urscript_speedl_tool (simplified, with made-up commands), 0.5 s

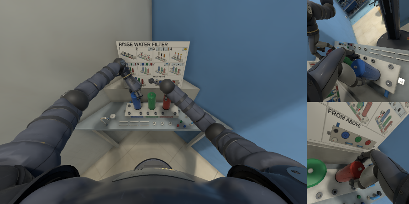R 106 558 444, 0 100 0, 50 0 86, 55, tips 17 10 125, 24 80 125, 7 80 126, -10 42 56, -22 42 51. L -125 557 444, 0 100 0, -77 0 64, 55, tips 15 -9 125, 24 -79 126, 6 -79 126, -10 -43 56, -22 -42 51. Base. Head 0 55. Camera 737, 0 82 57, 100 0 0

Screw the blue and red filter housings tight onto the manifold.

right: speedl(in_tool([0.003, -0.002, 0.000, 0.00, -0.02, -1.80]), a=5)
right: rq_move(85)
right: set_thumb([-0.002, -0.005, 0.000])
right: set_index([-0.002, 0.009, 0.000])
right: set_middle([0.000, 0.011, 0.000])
right: set_ring([0.000, -0.002, 0.015])
right: set_little([0.000, -0.006, 0.010])
left: speedl(in_tool([-0.002, 0.002, 0.000, -0.02, 0.00, -1.79]), a=5)
left: rq_move(85)
left: set_thumb([0.000, 0.001, 0.000])
left: set_index([0.000, -0.012, 0.000])
left: set_middle([0.000, -0.012, 0.000])
left: set_ring([0.000, 0.006, 0.015])
left: set_little([-0.001, 0.002, 0.011])
set_base([0.000, 0.000, -0.002])
set_head([0.00, 0.00])
